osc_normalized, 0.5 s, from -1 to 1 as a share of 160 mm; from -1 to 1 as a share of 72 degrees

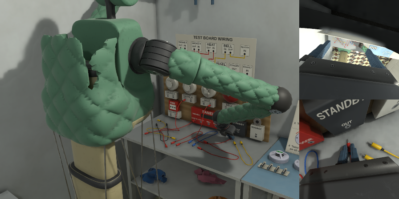R 747 -248 16, 56 -9 -82, -16 -99 0, 10. L 883 34 812, 0 0 -100, 0 -100 0, 110. Camera -861 -1030 921, 70 63 -34, 65 -76 -6

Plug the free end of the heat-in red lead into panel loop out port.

[-0.026, 0.023, 0.138, 0.000, 0.000, 0.000, 1.00, 0.000, -0.001, 0.000, 0.000, 0.000, 0.000, -1.00]
